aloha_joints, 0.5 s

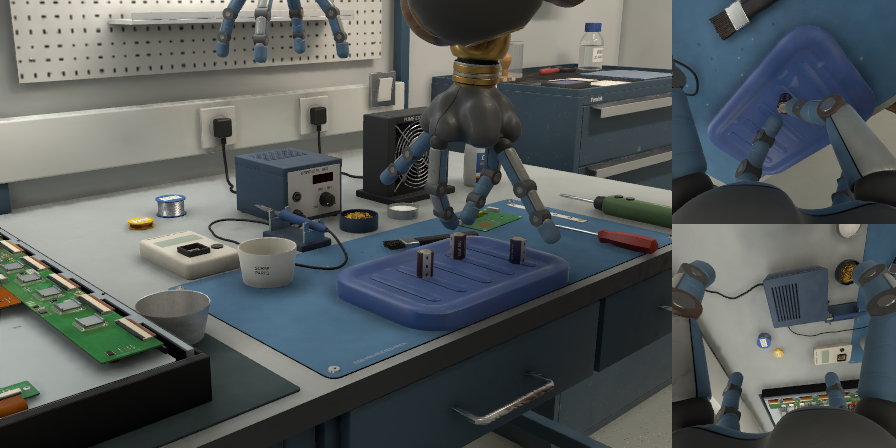R joints 52 90 -81 88 90 -99 -44, 746 -360 1090, 0 0 -100, 17 99 0, 195, tips 0 -110 179, 109 0 179, 0 109 179, -109 0 179. L joints 28 76 -103 128 67 -86 147, 455 -22 885, 6 -6 -100, -71 -70 0, 12, tips 0 16 179, 146 0 158, 0 -16 179, -146 0 158. Torso joints 330. Camera 544 1024 1168, 8 -96 -27, -100 -8 -1
[0.485, 1.329, -1.799, 2.239, 1.161, -1.502, 2.568, 0.06, 0.000, 0.016, 0.179, 0.146, 0.000, 0.158, 0.000, -0.016, 0.179, -0.146, 0.000, 0.158, 0.905, 1.573, -1.420, 1.543, 1.565, -1.724, -0.763, 1.00, 0.000, -0.110, 0.179, 0.109, 0.000, 0.179, 0.000, 0.109, 0.179, -0.109, 0.000, 0.179, 0.330]

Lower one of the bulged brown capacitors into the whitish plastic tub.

[0.485, 1.325, -1.805, 2.239, 1.153, -1.500, 2.570, 0.06, 0.000, 0.016, 0.178, 0.147, 0.000, 0.157, 0.000, -0.016, 0.179, -0.147, 0.000, 0.157, 0.905, 1.573, -1.420, 1.543, 1.565, -1.724, -0.763, 1.00, 0.000, -0.110, 0.179, 0.109, 0.000, 0.179, 0.000, 0.109, 0.179, -0.109, 0.000, 0.179, 0.330]
